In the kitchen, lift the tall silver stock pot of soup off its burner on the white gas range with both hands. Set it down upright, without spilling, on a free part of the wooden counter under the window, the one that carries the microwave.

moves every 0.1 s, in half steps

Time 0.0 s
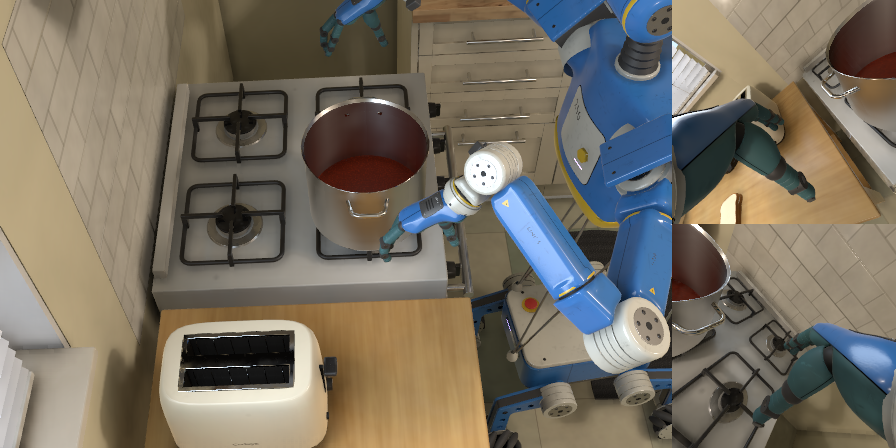C553 R498804598500600500401500486096t515488623i521606624m504606625e561794665 L524802467500600500599500514096t515512623i521394624m504394625e598792416

R502498500 L502498500
R503494495 L499494506
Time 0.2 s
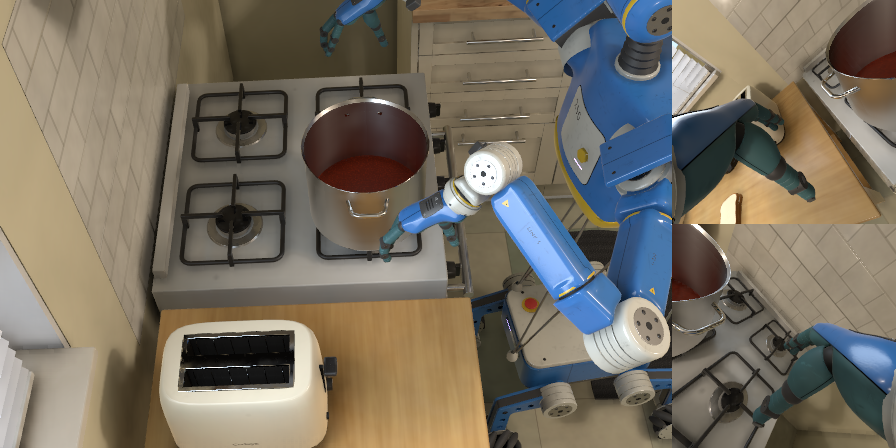C553 R498804597500600500401500486096t515488623i521606624m504606625e561794665 L524803467500600500599500514096t515512623i521394624m504394625e598792416

R504488484498502500500 L491490515502502500500
R504480468496504501500 L479484530504504501500
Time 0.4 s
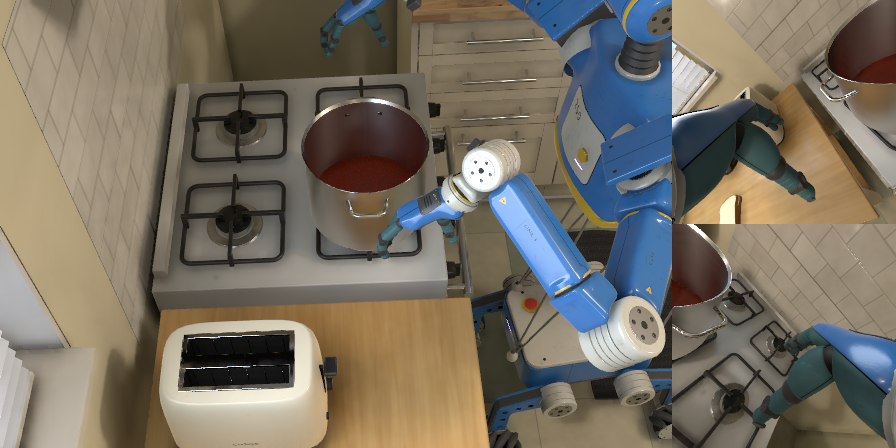C553 R498803596500600500401500486096t515488623i521606624m504606625e560794664 L523802469500600500599500514096t515512623i521394624m504394625e596792416

R506474447494506499500 L464480546506506501500
R508474430492506500500 L453476559507506502500
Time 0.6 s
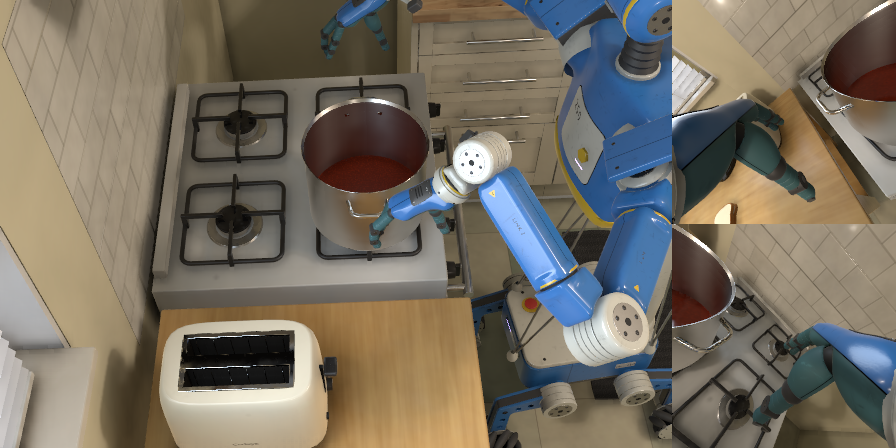C553 R499800590500600497401500489096t515488623i521606624m504606625e556793661 L518800474500600503599500512096t515512623i521394624m504394625e591793419

R510474421491508498500 L446478567509508502500
R509480420491508498500e455474449 L447482569509508502500
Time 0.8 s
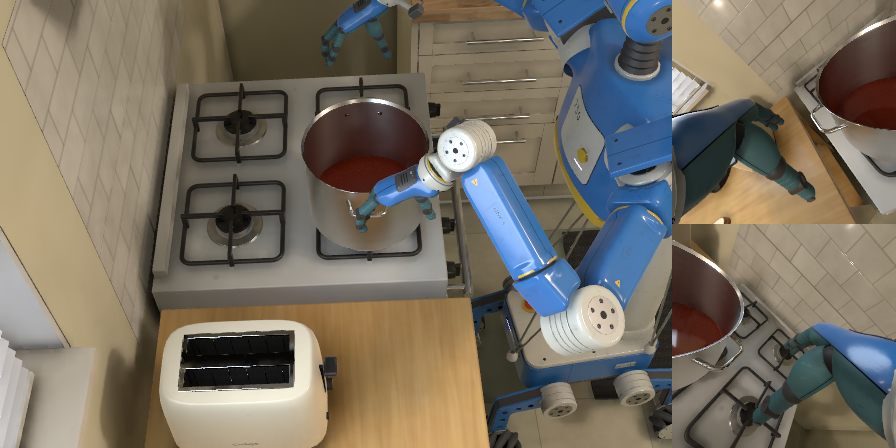C553 R499798582501600494400500491096t515488623i521606624m504606625e551792656 L513798481500600506600500509096t515512623i521394624m504394625e583793423

R509484420492508500500e459476450 L449488568509508502500
R511492427490508500500e470480462 L455494560509508502500
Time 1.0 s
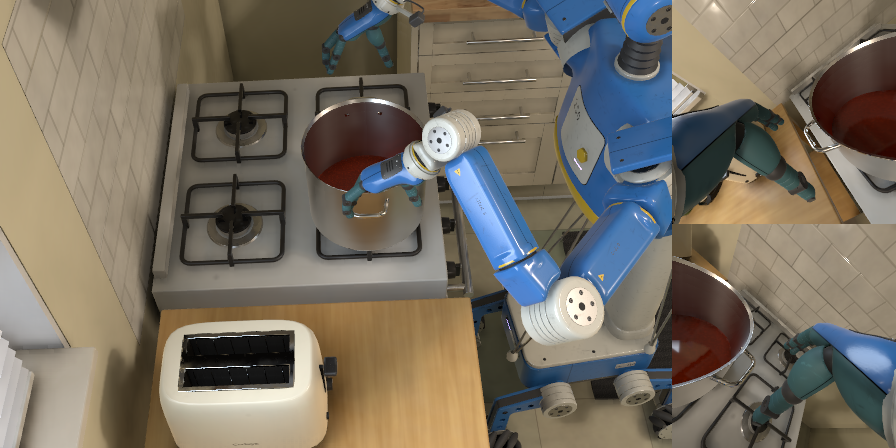C553 R500797574500600491400500494096t515488623i521606624m504606625e547789651 L507797488500600509600500506096t515512623i521394624m504394625e576793427

R510500440490506500500e478484468 L463502552509508502500
R506504457492506500500e487486479 L474504537508506500500
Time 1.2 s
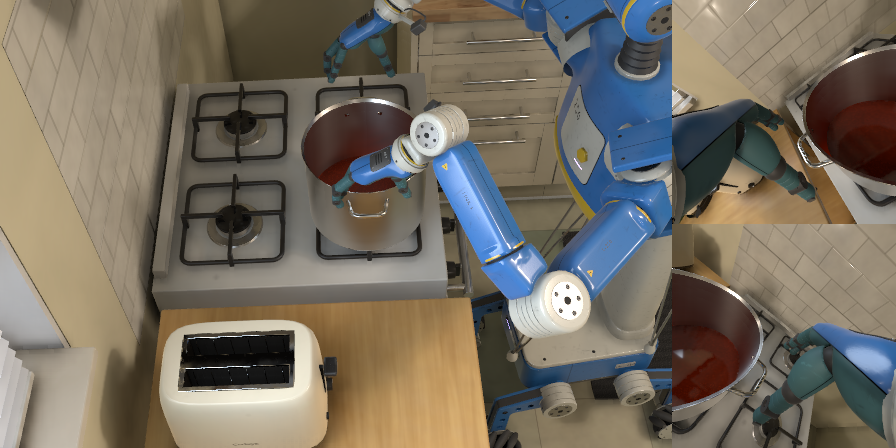C553 R500797568500599488400500496096t515488623i521606624m504606625e544787648 L504798493500599512600500503096t515512623i521394624m504394625e572793431

R506506474496504499500e493492489 L485506524506504501500
R505502486e494502493 L493502512
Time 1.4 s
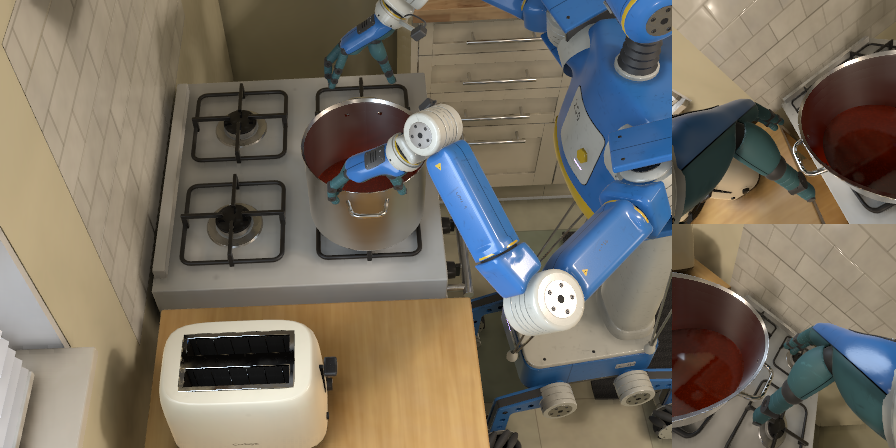C553 R501798566501599487400500498096t515488623i521606624m504606625e543786646 L502798495500599514600499502096t515512623i521394624m504394625e570794432

R505498495498502500500e497502497 L499500504500502502500
R504498499
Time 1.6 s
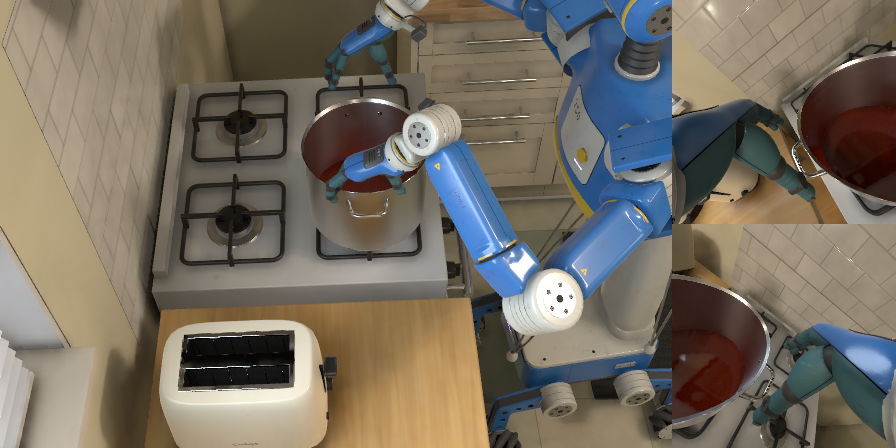C553 R501798565500599486400500499096t515488623i521606624m504606625e543786646 L502798495500599514600500502096t515512623i521394624m504394625e570795433

hold
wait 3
R502496501 L504496501
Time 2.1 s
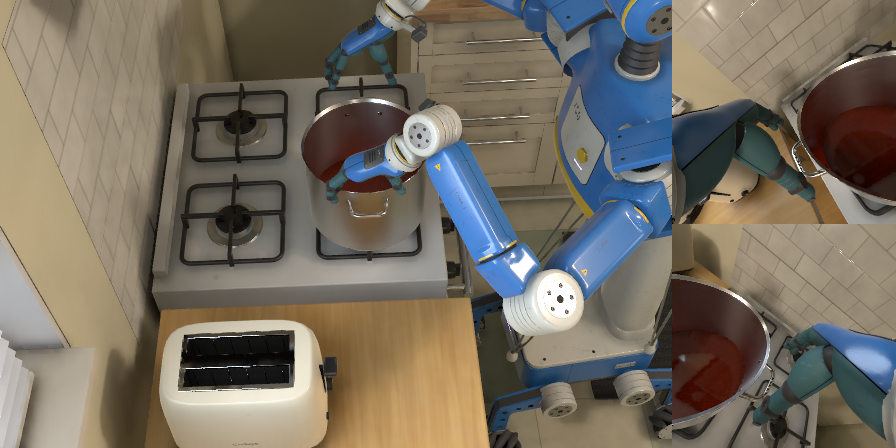C553 R501798565500599486400500499096t515488623i521606624m504606625e543787646 L502798495500599514600500502096t515512623i521394624m504394625e570795433

R504494501 L504494501
hold
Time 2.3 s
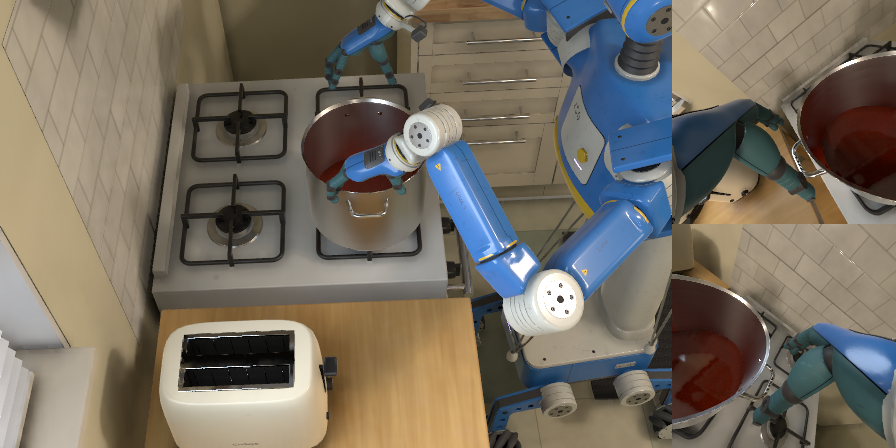C553 R501798565500599486400500499096t515488623i521606624m504606625e543786646 L502798495500599514600500502096t515512623i521394624m504394625e570795433

hold
hold
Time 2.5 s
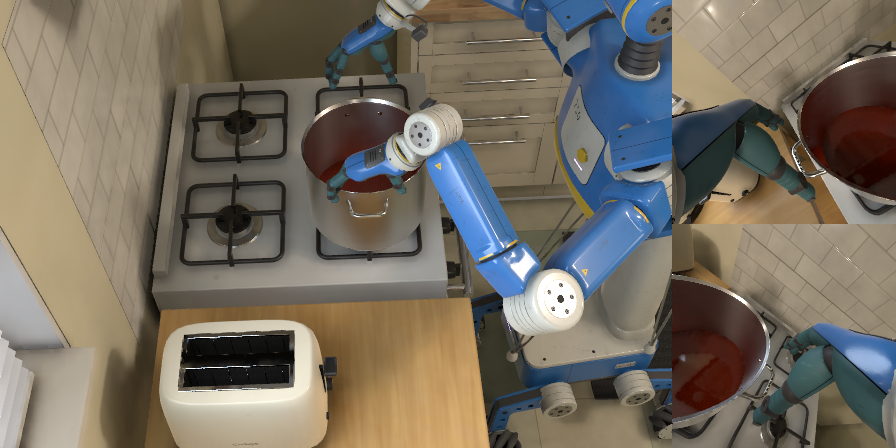C553 R501798565500599486400500499096t515488623i521606624m504606625e543786646 L502798495500599514600500502096t515512623i521394624m504394625e570795433

R501512498t500505501i500495501m500495500 L502512501t500496501i500505501m500505500
R503528495 L501528504
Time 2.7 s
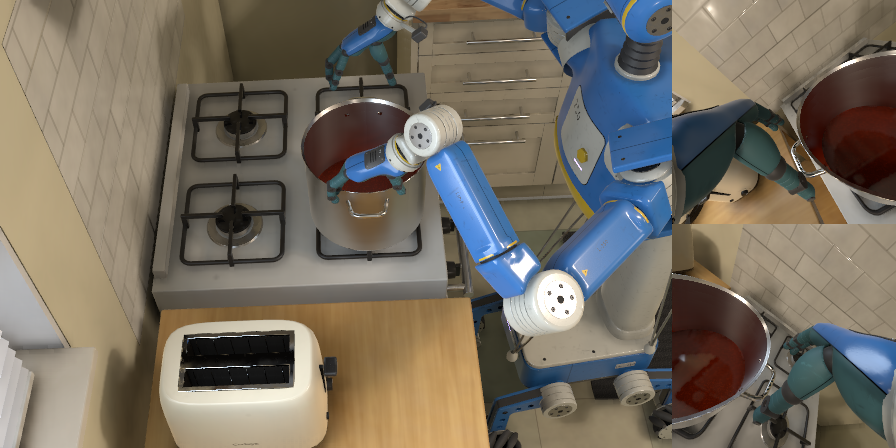C553 R501800565500599486400500499096t515490624i521603625m504604625e543787646 L502800495500599513600500502096t515510624i521397625m504396625e570795433

R502548493t500504501i500495501m500495500 L501548506i500505501m500505500
R502556491t500504501m500499500 L502556508t500495501m500501500
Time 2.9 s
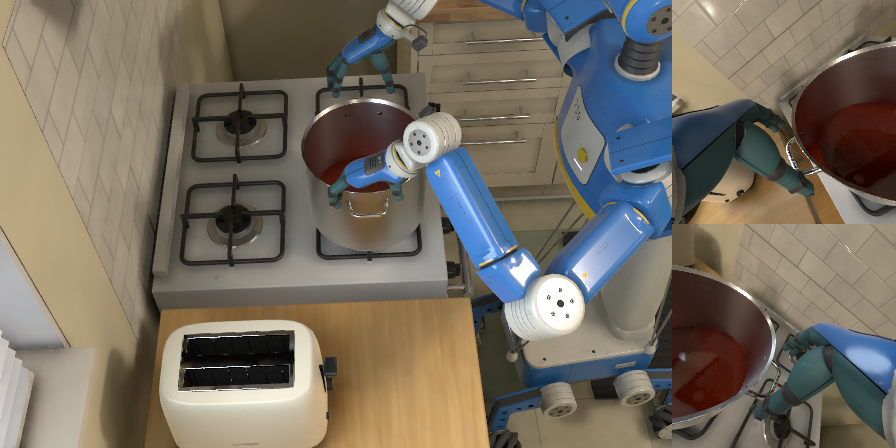C553 R501805564500599486400500499093t515493624i521600625m504601625e543789647 L502805496500599513600500502094t515508624i521400625m504399625e571797432

R502556491t500510502i500494501m500498500 L502556508t500489502i500506501m500502500
R502546493t500504501i500498500m500499500 L502546508t500496501i500502500
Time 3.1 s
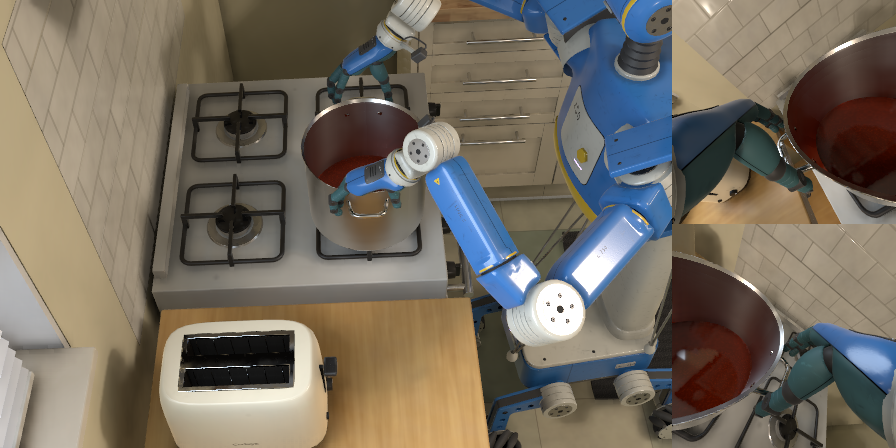C553 R501810563500599486400500499087t515498625i521597626m504601625e543792647 L502811497500599513600500502086t515502625i521403626m504399625e572801431

R503532495t500507501i500496501m500497500 L503530505t500492501i500505501m500504500
R503518497t500495499i500503499m500499500 L503518503t500505499i500497499m500501500
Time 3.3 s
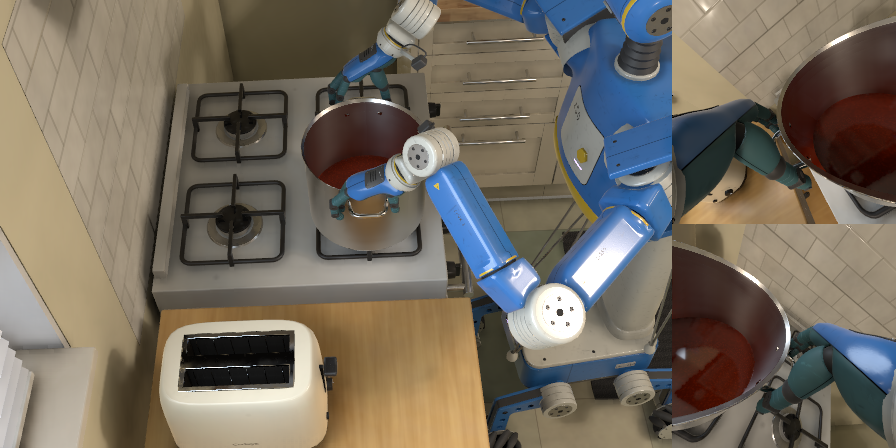C553 R501813563500599486400500498085t515499626i521597626m504600625e544793647 L502813497500599514600500502084t515501626i521403626m504401625e572803431

R502506500 L502506501
Lt500506499
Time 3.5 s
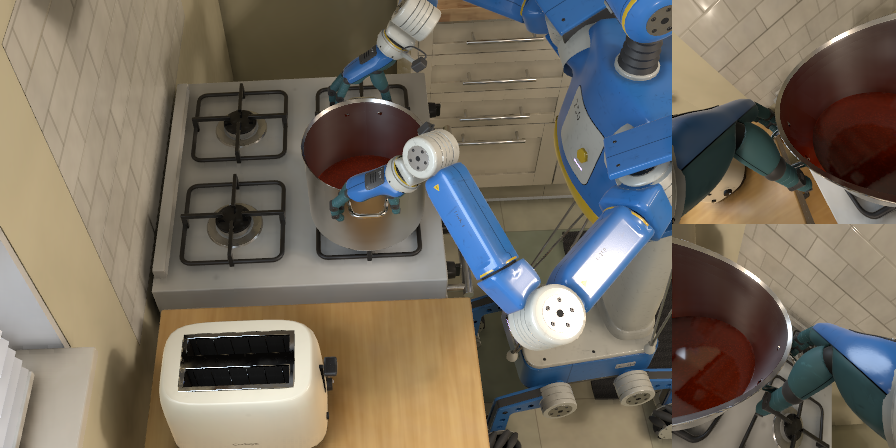C553 R501814563500599486400500499089t515495625i521599625m504599625e544794647 L502814497500599513600500502088t515504625i521401625m504401625e572803431

Rt500498499i500501500
hold
hold
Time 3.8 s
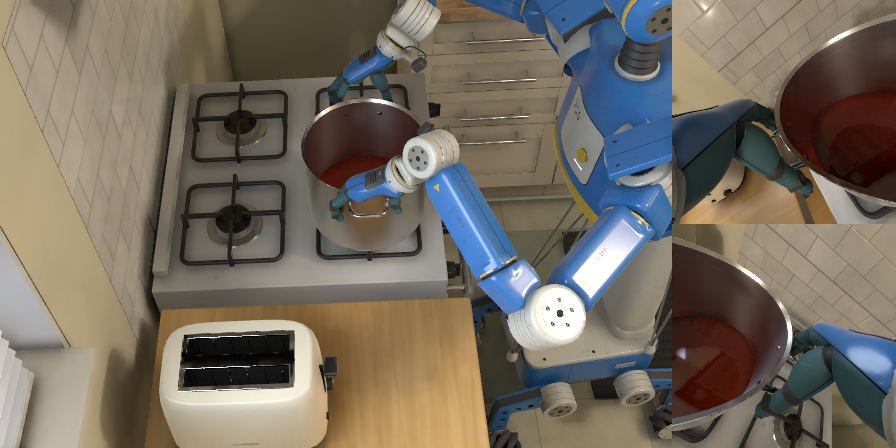C553 R501814563500599486400500499090t515495624i521599625m504599625e544794647 L502814497500599514600500502090t515506625i521401625m504401625e572804431

Rt500505500i500495500m500495500 Lt500496500i500506500m500505500
hold
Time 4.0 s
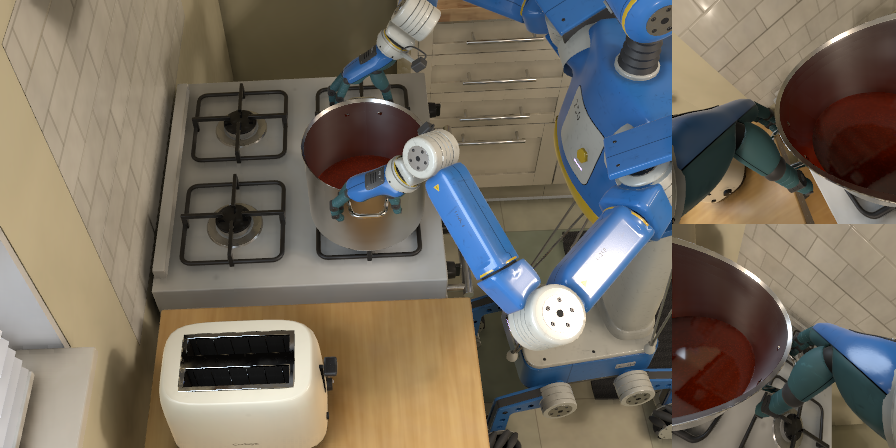C553 R501814563500599486400500499088t515495624i521598626m504599625e544794647 L502814497500599514600500502088t515505625i521402625m504402625e572804431

Rt500506500i500496500m500495500 Li500506500m500505500
Rt500505500i500496500m500495500 Lt500497499i500506500m500505500
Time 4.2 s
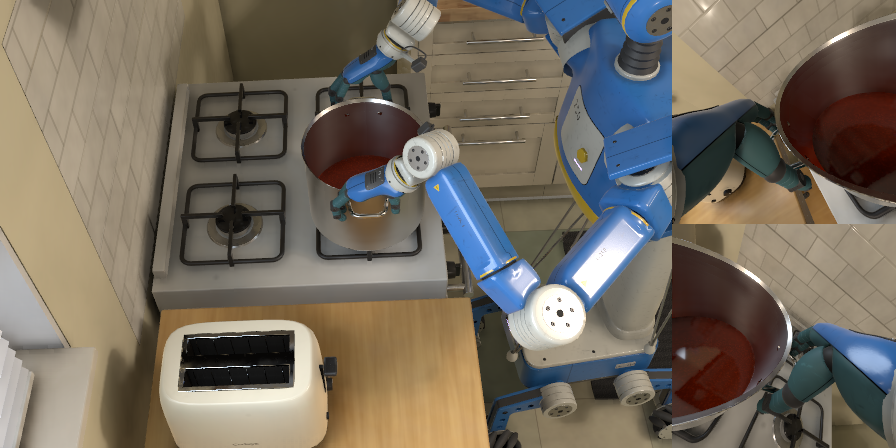C553 R501814563500599486400500499080t515500624i521594625m504595625e544794647 L502814497500599514600500502081t515502625i521407625m504406625e572804431

Rt500505500i500495500m500495500 Lt500497500i500506500m500505500
Rt500505500m500495500 Lt500496500i500506500m500505500
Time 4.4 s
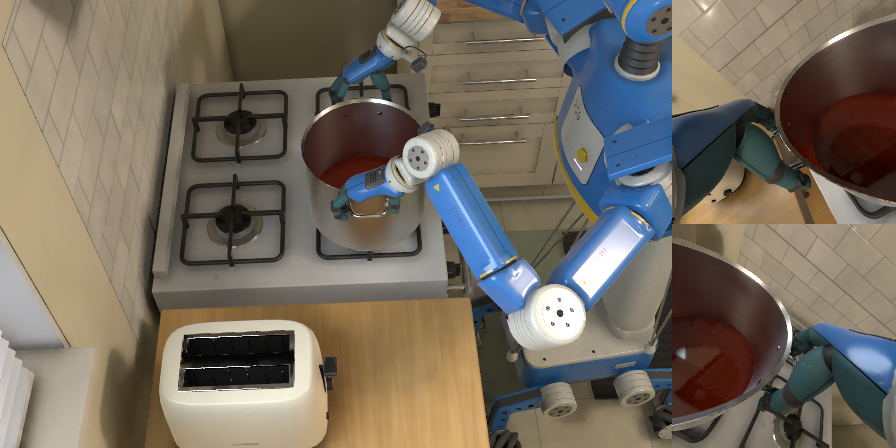C553 R501814563500599486400500499075t515502624i521592625m504592625e544794647 L502814497500599514600500502075t515500624i521410625m504409625e572804431

Rt500505500i500496500m500495500 Lt500495500i500501500m500505500
Rt500505500i500495500m500495500 Lm500505500
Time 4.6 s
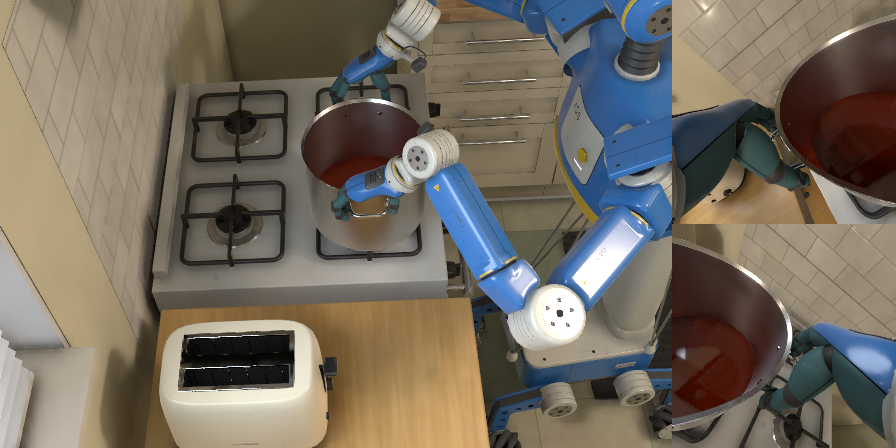C553 R501814563500599486400500499069t515505624i521590625m504589625e544794647 L502814497500599514600500502071t515498625i521412625m504411625e572804431

Rt500505500i500495500m500495500 Lt500496500m500505500
Rt500499500i500501500m500495500 Lt500496500m500505500
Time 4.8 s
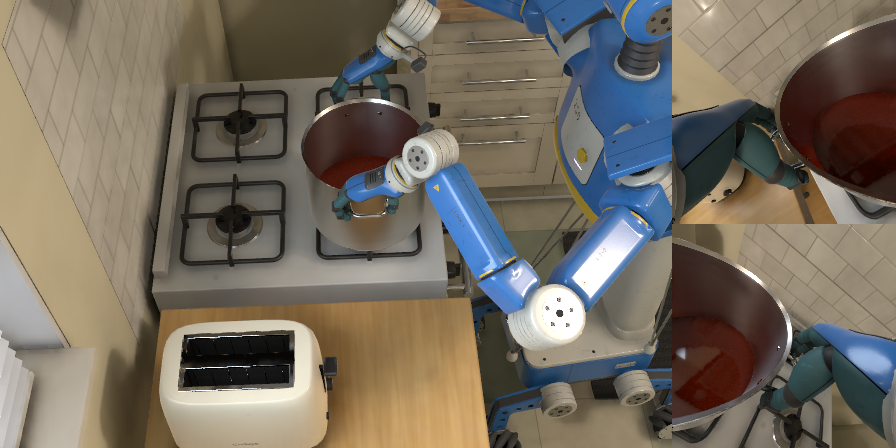C553 R501814563500599486400500499065t515507624i521588625m504586625e544794647 L502814497500599514600500502067t515495624i521411625m504414625e572804431

Rt500499500i500501500m500495500 Lt500495500m500505500
Rm500495500 Lm500505500
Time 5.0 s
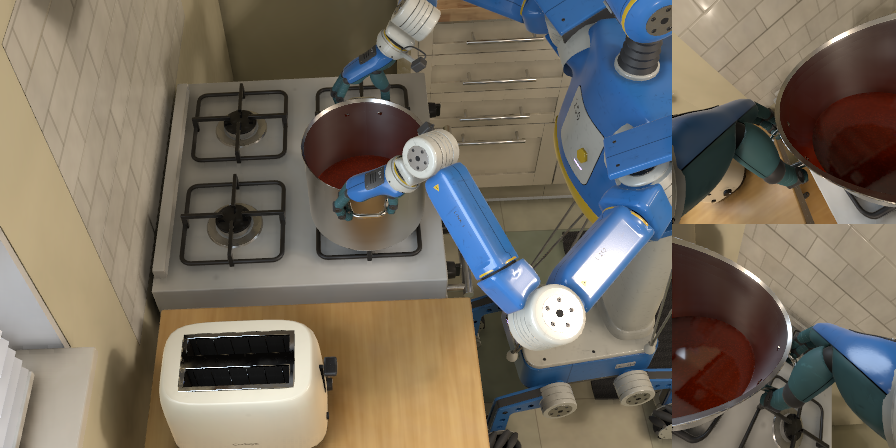C553 R501814563500599486400500499065t515506624i521589625m504583625e544794647 L502814497500599514600500502064t515493624i521411625m504417625e572804431

Rm500495500 Lt500501500m500505500
Rm500495500 Lm500505500
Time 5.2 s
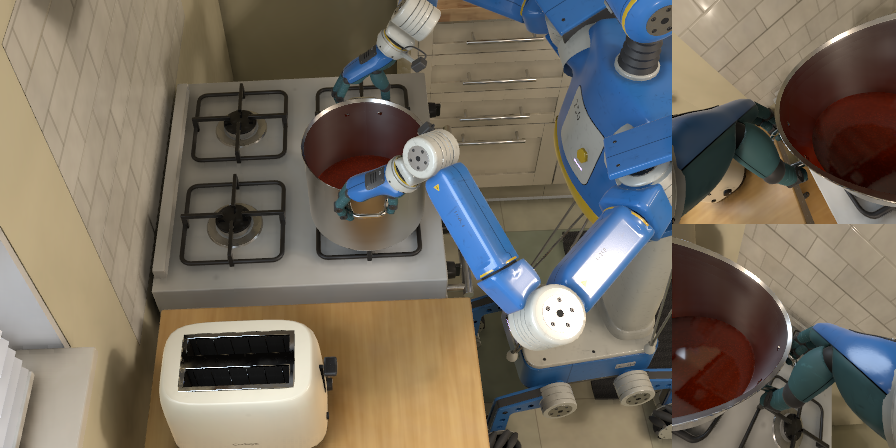C553 R501814563500599486400500499064t515506624i521589625m504580625e544794647 L502814497500599514600500502062t515493624i521411625m504420625e572804431

Rm500495500 Lm500505500
Rm500495500 Lm500505500
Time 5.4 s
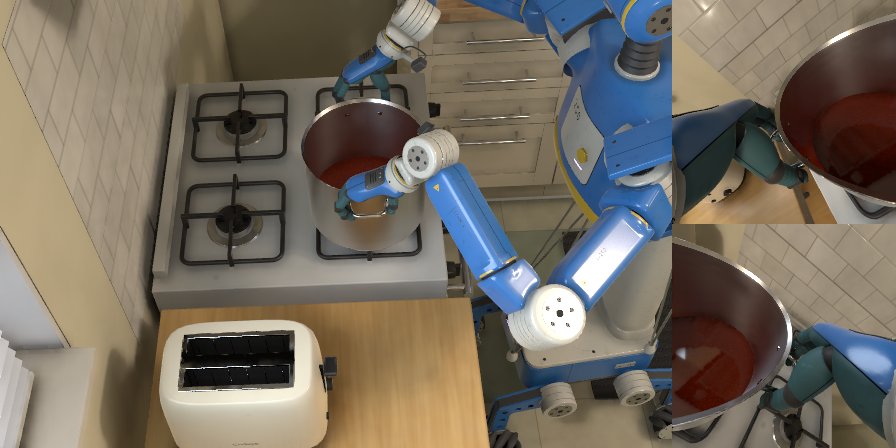C553 R501814563500599486400500499063t515506624i521589625m504577625e544794647 L502814497500599514600500502062t515494624i521411625m504423625e572804431

Rt500502500i500499500m499500500 Lt500487499i500509500m500503499
Rt500514500i500491500m500497499 Lt501474498i500517500m500506498
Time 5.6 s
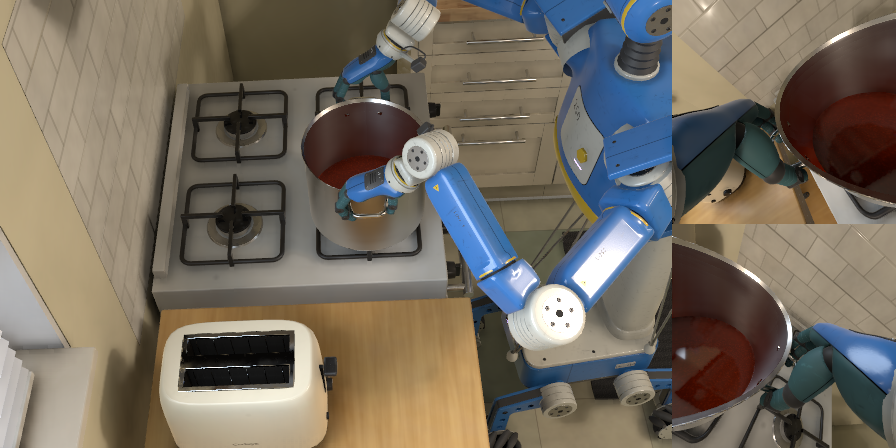C553 R501814563500599486400500499062t515506624i521589625m504576626e544794647 L502815497500599514600500502058t515492624i521413625m504424625e572804431

Rt501527497i500482499m500493497 Lt502464494i499524498m500510497
Rt502535494i499477498m501488497
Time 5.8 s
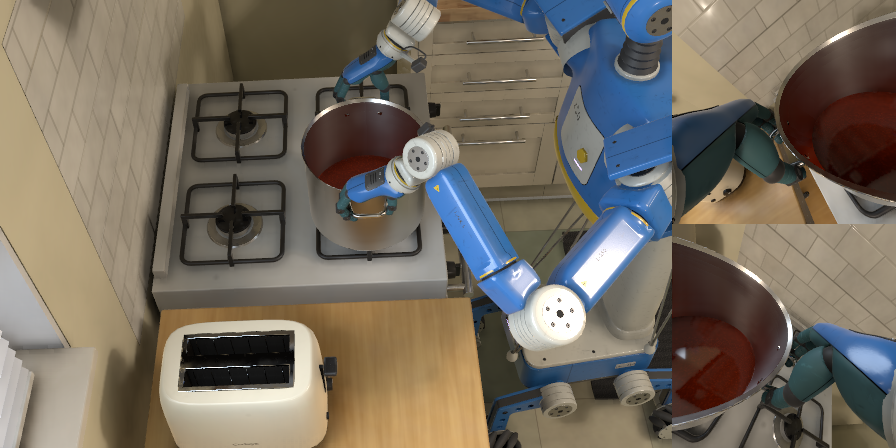C553 R501815563500599486400500499056t515510624i521587625m504574624e544794647 L502815497500599514600500502054t515489624i521414625m504427624e572804431

R502494500 L500492502t503465493i499526497m500511498
R502488500t503534493i500475497m500488498 L500488502
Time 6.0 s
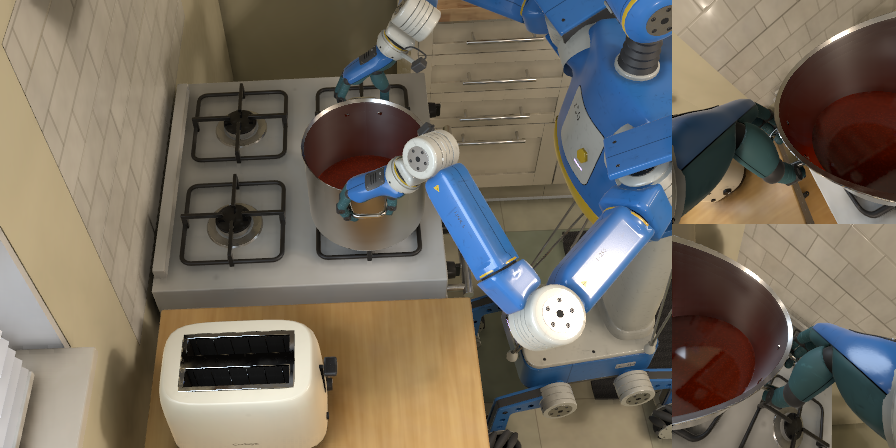C553 R501815563501599486400500499053t515511624i520586625m504572624e544794647 L502815497500599513600499502053t514489624i520414625m504428624e572804431

R502478500i500475497m500490498 L500478502
R502466500 L502466501
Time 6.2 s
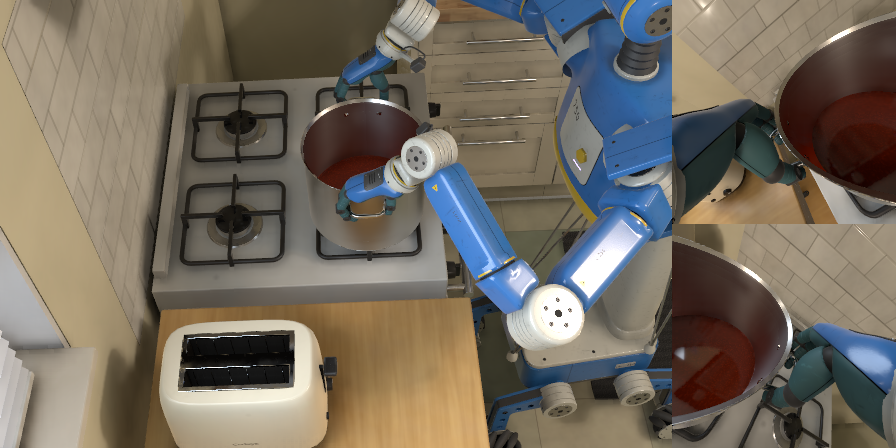C553 R501814563501599487400501499053t515511624i521586625m504572625e544794647 L502815497501599513600499502053t514489624i520414625m504428625e572803431

R504454499 L504454501
R508448500 L509446502
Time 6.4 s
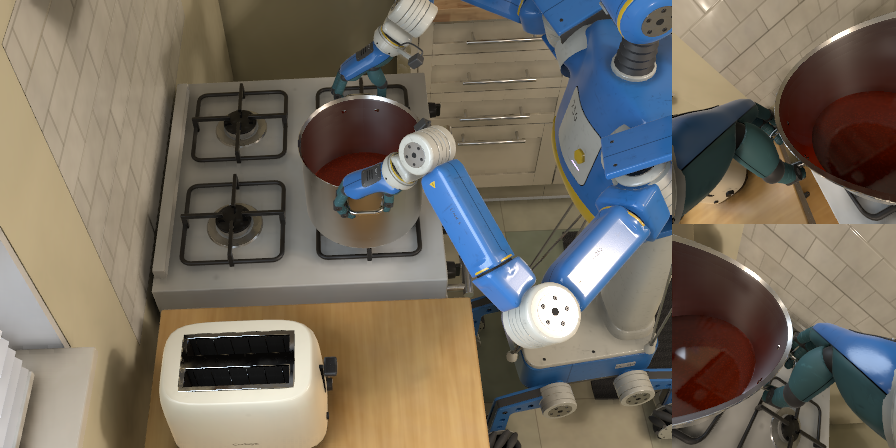C553 R500811563501599487400501499053t515511624i521586625m504572625e543792647 L501811497501599514600499502053t514489624i520414625m504428625e572802432

R513444501 L513444501
R511456501 L511456501
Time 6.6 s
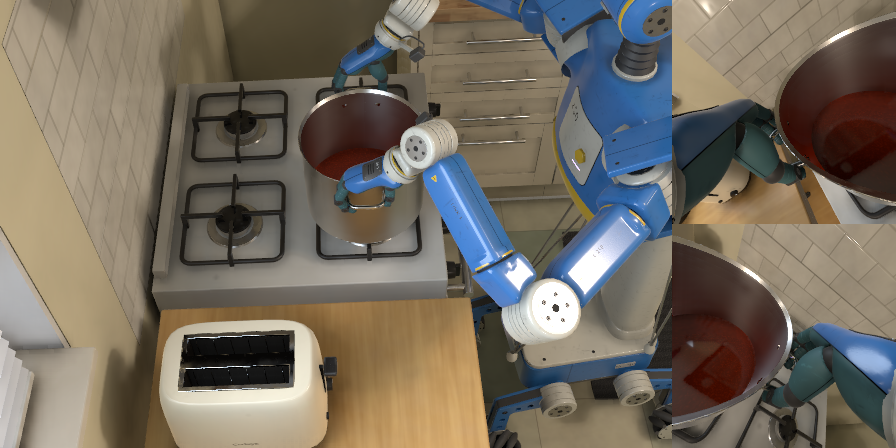C553 R500807563501599486400501499053t515511624i521586625m504572625e543790646 L501807497500599514600499502053t514489624i520414625m504428625e571800432

R509470502 L507470502
hold
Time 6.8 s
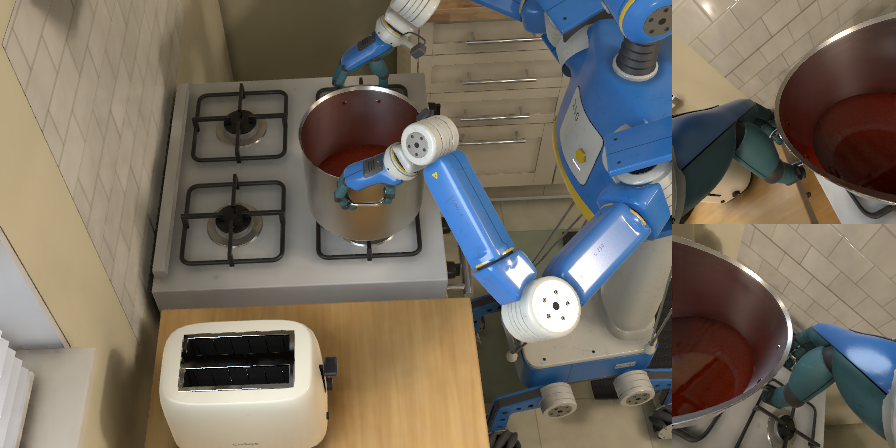C553 R501806563501599486400500499053t515511624i521586625m504572625e543790646 L501806497500599514600500502053t514489624i520414625m504428625e570799432

hold
hold
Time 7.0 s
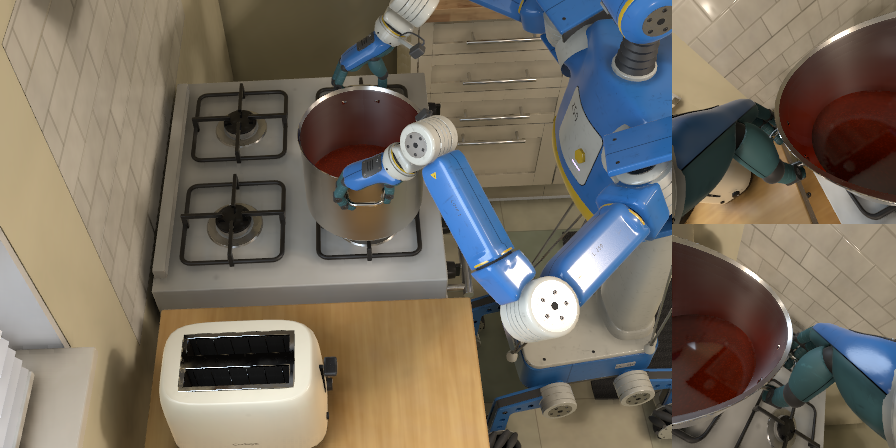C553 R500806563501599486400501499053t515511624i521586625m504572625e543789646 L501806497500599514600499502053t514489624i520414625m504428625e570799432

L511484501
R510486500 L510484500
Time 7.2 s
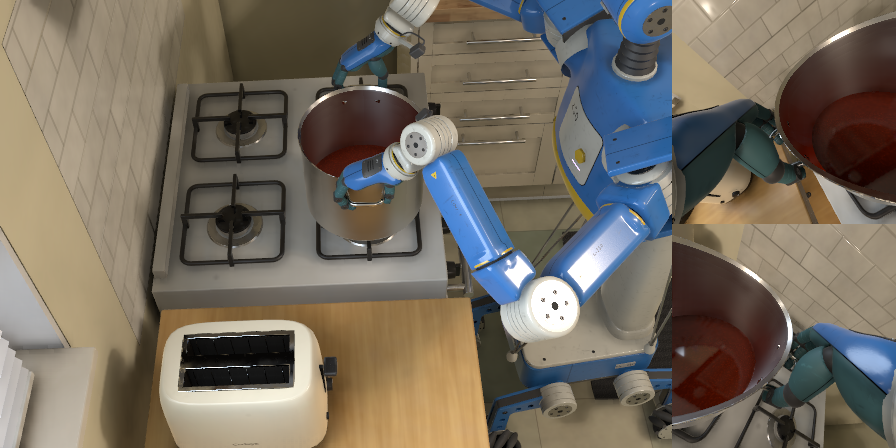C553 R500806563501599486400500499053t515511624i521586625m504572625e543789646 L501806497500599514600499502053t514489624i520414625m504428625e570799432

R509486494 L511484493
R511486485 L511486485
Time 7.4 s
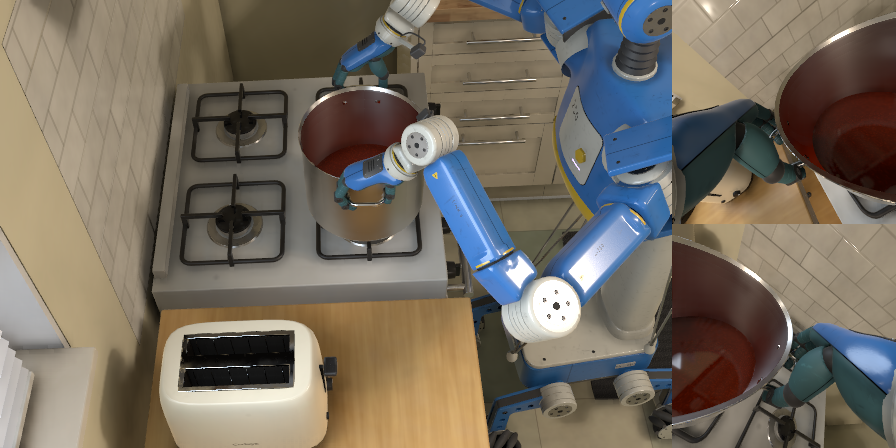C553 R500806562500599486400500499053t515511624i521586625m504572625e543789646 L501806496500599514600500502053t514489624i520414625m504428625e571799432

R513486470 L513488470
R517486453 L516488455
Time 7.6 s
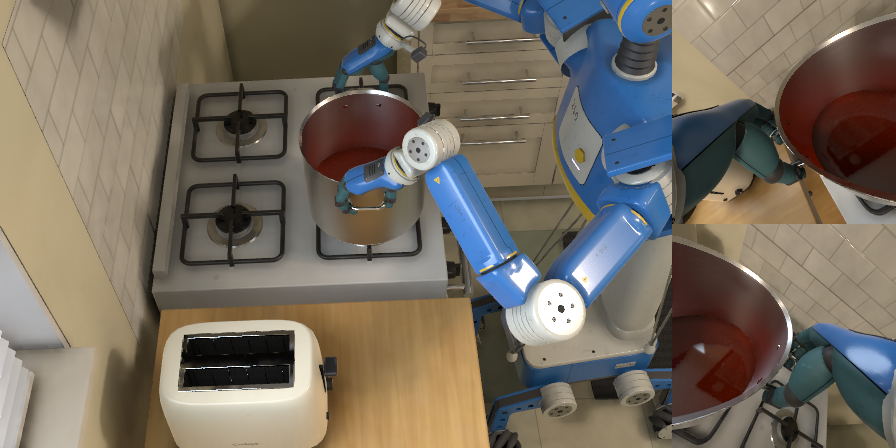C553 R501806559501599486400500499053t515511624i521586625m504572625e541789644 L502806493500599514600499502053t514489624i520414625m504428625e572799431

R521486433 L519486436
R523488418e465488432 L524486420
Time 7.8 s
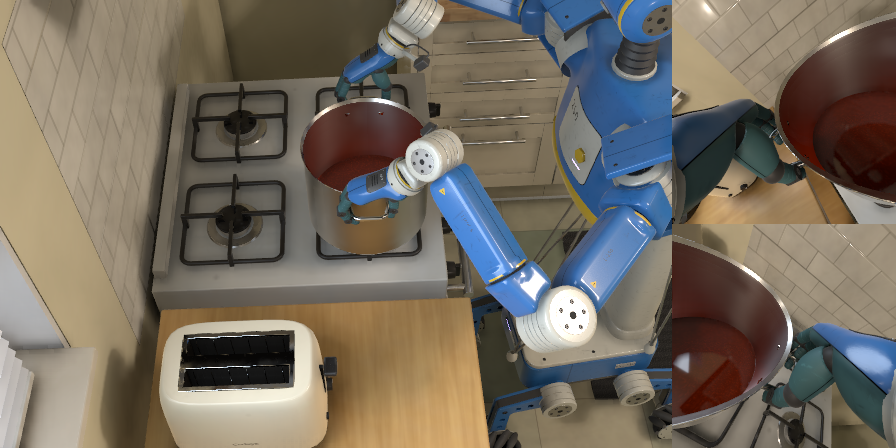C553 R502806552501599486400500499053t515511624i521586625m504572625e538789639 L503806487500599514600500502053t514489624i520414625m504428625e576799428

R526486405e466474422 L526488405
R527486399e468474413 L527488399
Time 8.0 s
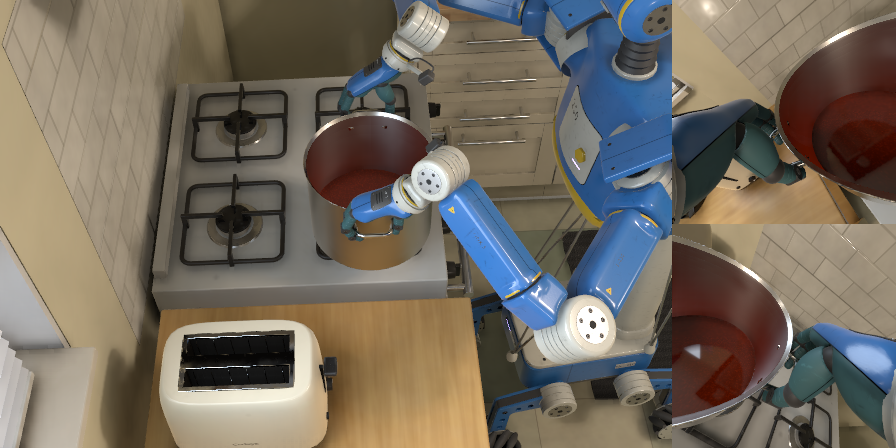C553 R504806543501599486400500499053t515511624i521586625m504572625e535787631 L505806477500599514600500502053t514489624i520414625m504428625e583799423

R528486396e473474406 L526486397500500500500
R527486399e481460408 L527484399
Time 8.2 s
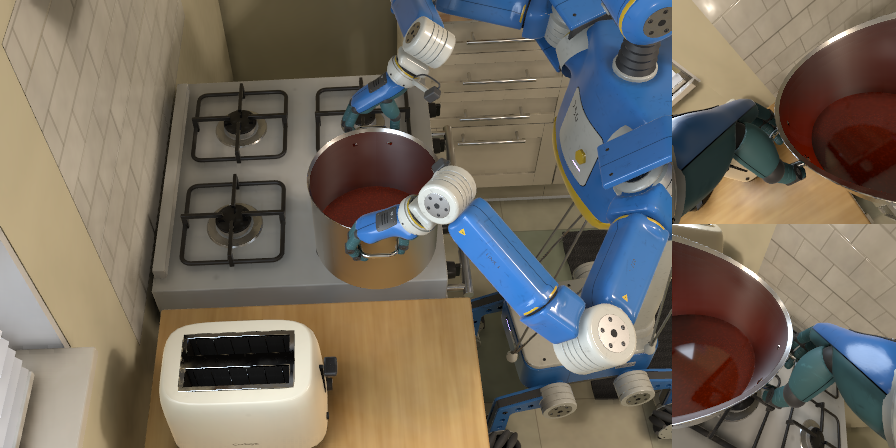C553 R506806532501599487400501499053t515511624i521586625m504572625e532784622 L507806466500599514600499502053t514489624i520414625m504428625e589800419

R527488399498500500500e488458408 L527486401
R528488403 L528488403
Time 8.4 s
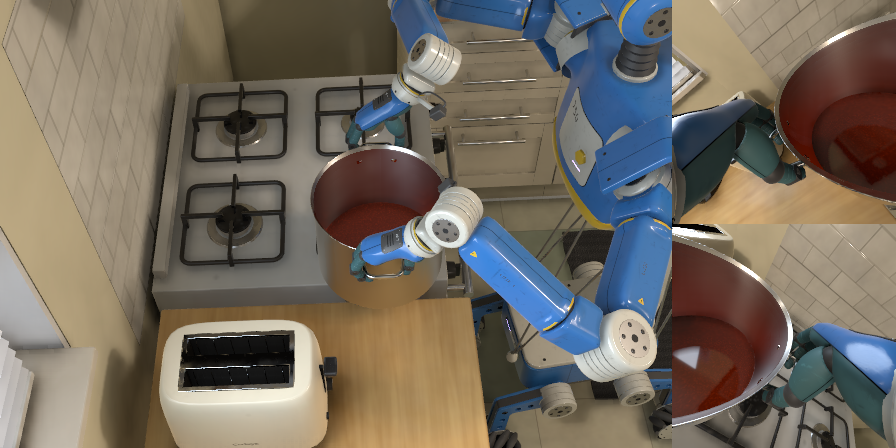C553 R507806521501599486400501499053t514511624i521586625m504572625e531780612 L508806456500599514600499502053t514489624i520414625m504428625e596799416

R528488403 L526488403500502500500
R526488403500498500500 L526488403
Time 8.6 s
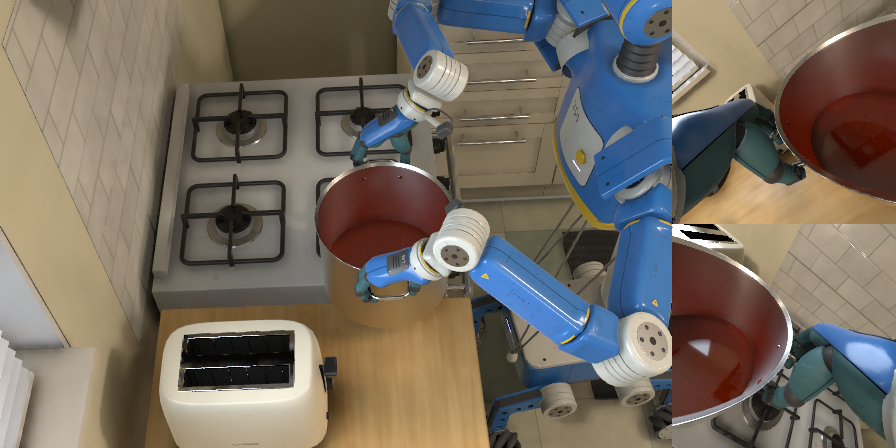C553 R509806511501599486400501499053t514511624i521586625m503572625e530778603 L510807445501599515600499501053t514489624i520414625m504428625e602799414

R524490404 L526488403e544488487
R526492403 L526490403
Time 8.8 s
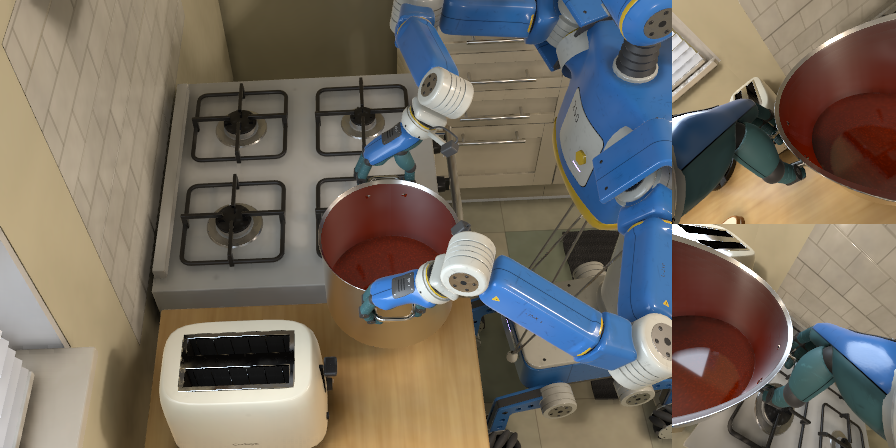C553 R511807501502599487400502499053t514511624i521586625m503572625e530777593 L512807435501599515600499501053t514489624i520414625m504428625e607798413

R528494403498500500500 L526492403498500500500
R526494403 L526494405
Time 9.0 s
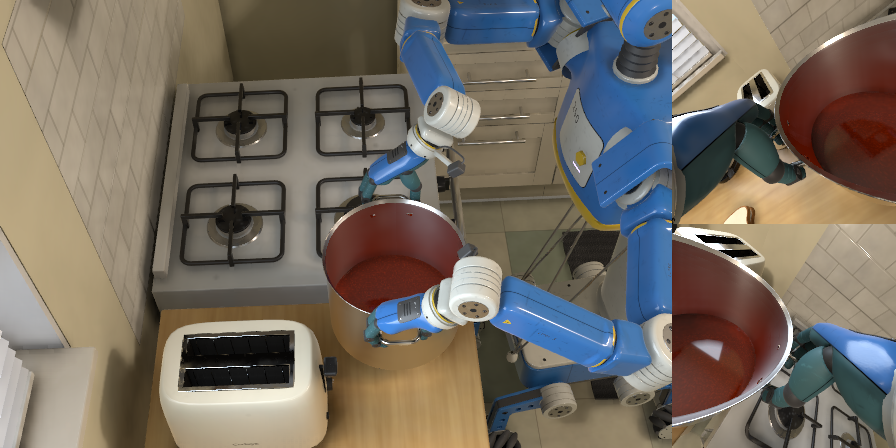C553 R513808490502599487400502499053t515511624i521586625m503572625e532776583 L514808425501599514600499502053t514489624i520414625m504428625e611797412

R524500412 L526502413
R523508424498498500500t504534492i499475497m501491498e530490423 L523508424500500500500
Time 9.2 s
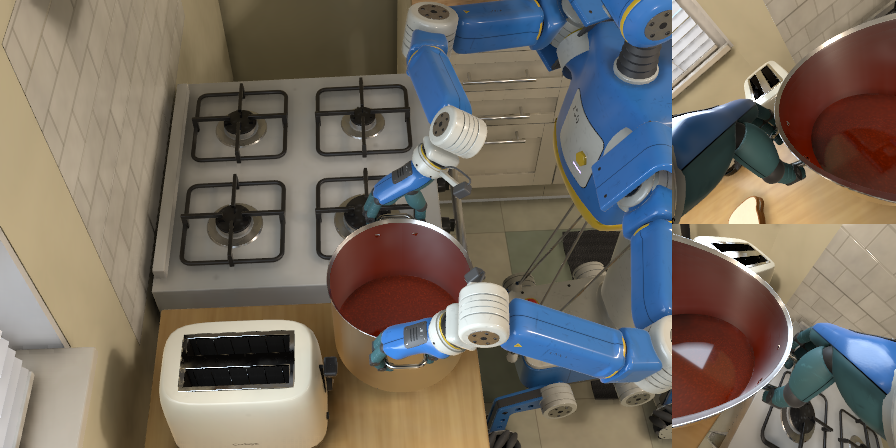C553 R515809481502599487400502499053t514511624i521586625m503572625e535775574 L516810415501599514600499502053t514489624i520414625m504428625e614797412

R518518448e524494445 L518516448
R512522472e514506466 L512520472
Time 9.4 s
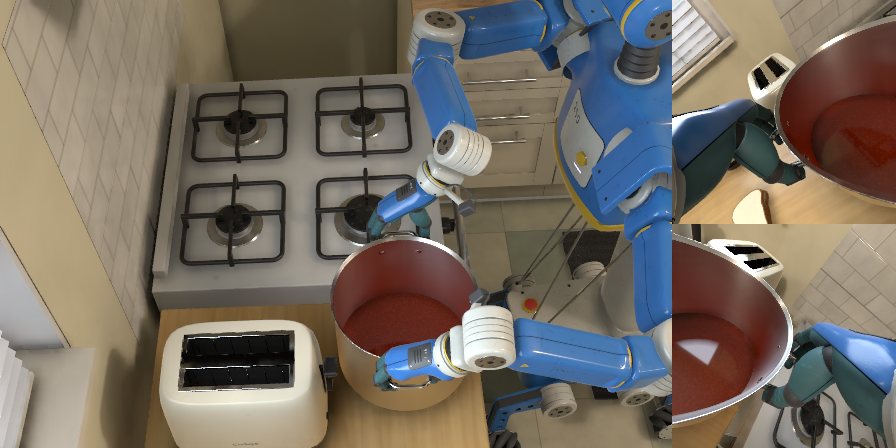C553 R516813475502599487400502499053t515512624i521586625m504572625e537774568 L517813409501599515600498502053t514489624i520414625m504428625e615797411

R507518496e505512480 L509518496
R506508507e501512489 L506510507
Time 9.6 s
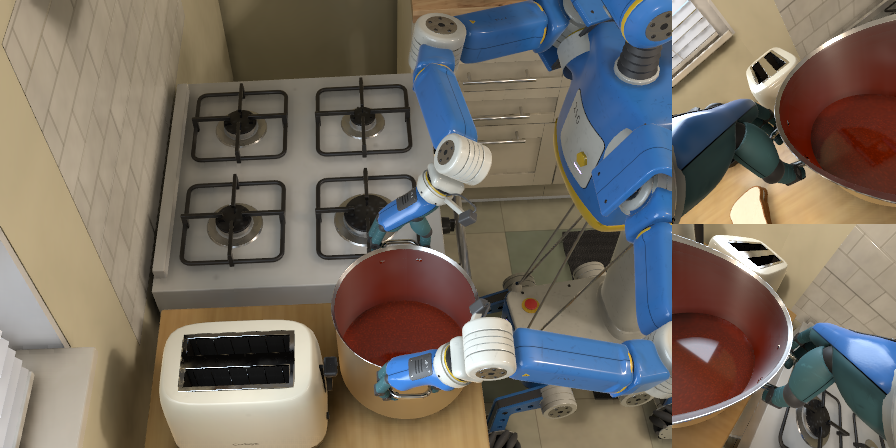C553 R516816474502599487400502499053t515512624i520586625m504572625e538776566 L517816408502599515600498502053t514489624i520414625m504428625e616799411

R505502511e501508494 L507502513
R508502508e502508491 L509500510
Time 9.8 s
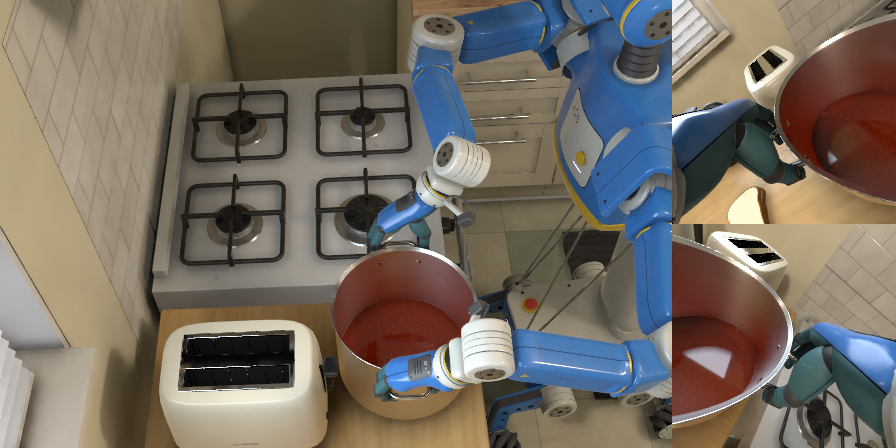C553 R516817474502599487400502499053t515512624i520586625m504572625e537777567 L516817408502599515600498502053t514489624i520414625m504428625e617799411

R508502506e502506493 L508500508
R508502506e502508491 L508500506
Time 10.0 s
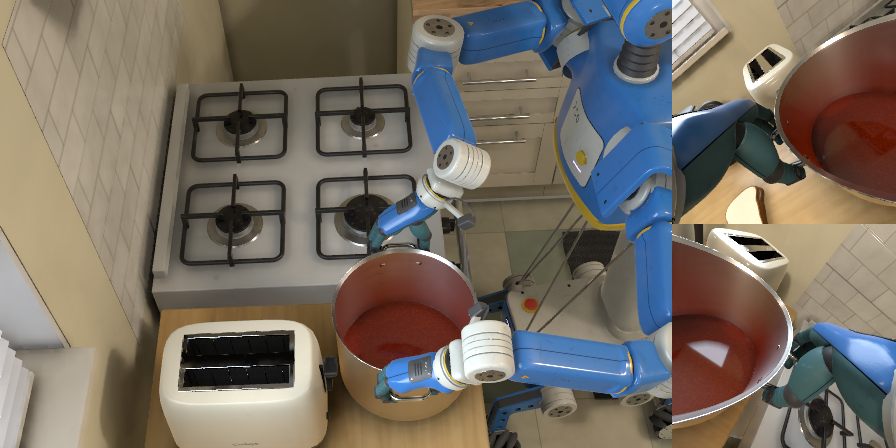C553 R516819474502599487400502499053t515512624i520586625m504572625e537778567 L517819408502599515600498502053t514489624i520414625m504428625e617800411

R506498507e502506491 L506498507
R506496507e502504493 L506496509
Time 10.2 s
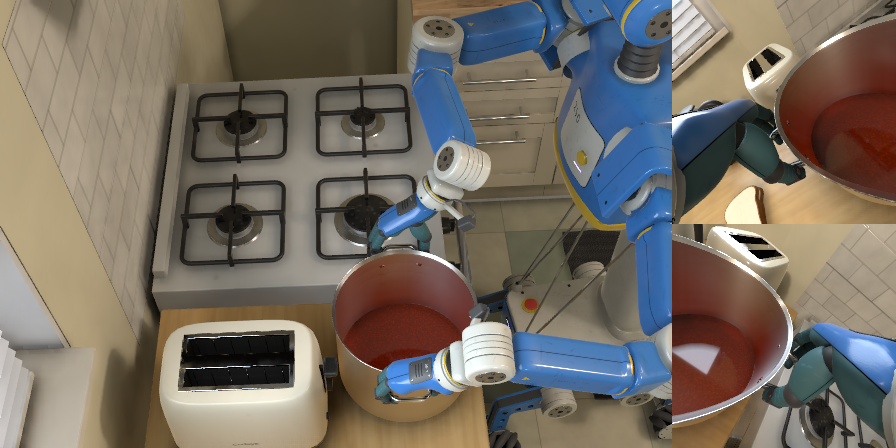C553 R516820474502599486400502499052t515512624i520586625m504572625e537779567 L517820408501599514600499502053t514489624i520414625m504428625e617800411

Re503502495
hold
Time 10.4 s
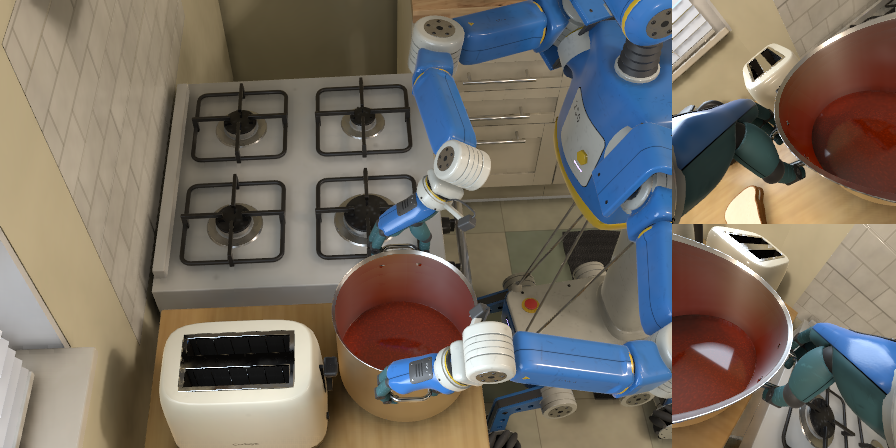C553 R516820474502599486400502499051t516513624i520586625m504572625e537779567 L517820408501599514600499502052t514489624i520414625m504428625e617801411

R505494505
hold
